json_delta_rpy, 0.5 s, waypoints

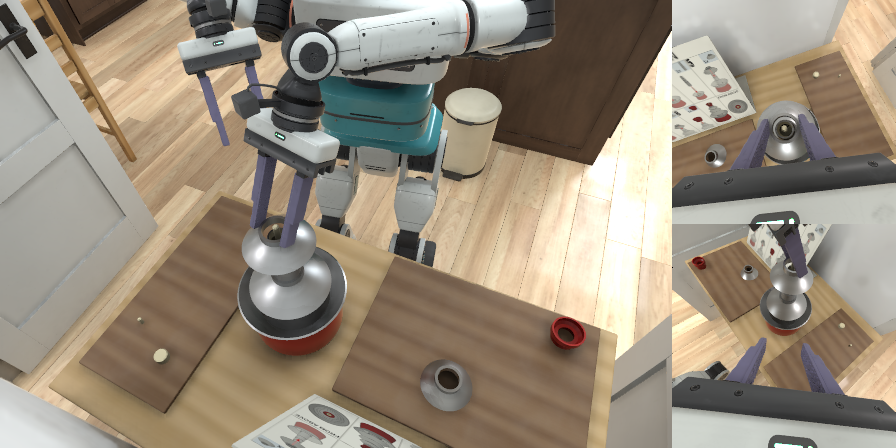R 414 -158 1092, 47 33 -82, 57 -82 0, 62. L 595 -36 1078, 44 -18 -88, -37 -93 0, 51. Base. Camera 945 195 1587, -58 -22 -78, -28 96 -6

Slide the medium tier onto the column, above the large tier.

{"right": {"position": {"x": 0.1, "y": 0.1, "z": 0.1}}, "left": {"position": {"x": -0.7, "y": 0.8, "z": -45.2}, "rotation": {"roll": 0.1, "pitch": 0.1, "yaw": 0.0}, "grip": 0.32}, "base": {"forward": -0.2, "left": 0.0, "turn_left": 0.0}}
